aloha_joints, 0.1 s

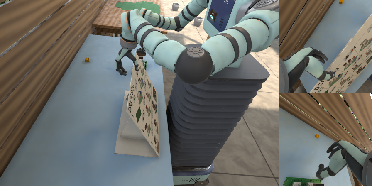R joints 13 36 -19 116 45 -116 101, 434 -303 943, 0 1 -100, 83 -56 0, 27, tips 13 12 90, 13 67 91, 5 37 62. L joints 64 46 -61 102 104 -108 86, 430 126 1023, -48 12 -87, -85 20 49, 40, tips 12 -13 104, 18 -66 105, 3 -66 105. Torso joints 360. Base. Camera 471 767 1448, -10 -76 -65, -99 6 9
[1.116, 0.803, -1.058, 1.785, 1.822, -1.879, 1.509, 0.50, 0.012, -0.013, 0.104, 0.018, -0.066, 0.105, 0.003, -0.066, 0.105, 0.231, 0.628, -0.328, 2.030, 0.783, -2.022, 1.762, 0.33, 0.013, 0.012, 0.090, 0.013, 0.067, 0.091, 0.005, 0.037, 0.062, 0.360, 0.000, 0.000, 0.000]

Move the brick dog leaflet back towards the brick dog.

[1.153, 0.820, -1.056, 1.792, 1.870, -1.898, 1.522, 0.54, 0.012, -0.010, 0.104, 0.018, -0.069, 0.105, 0.003, -0.069, 0.105, 0.231, 0.627, -0.328, 2.030, 0.784, -2.025, 1.762, 0.52, 0.013, 0.000, 0.101, 0.013, 0.081, 0.104, 0.005, 0.036, 0.062, 0.360, 0.000, 0.000, 0.000]
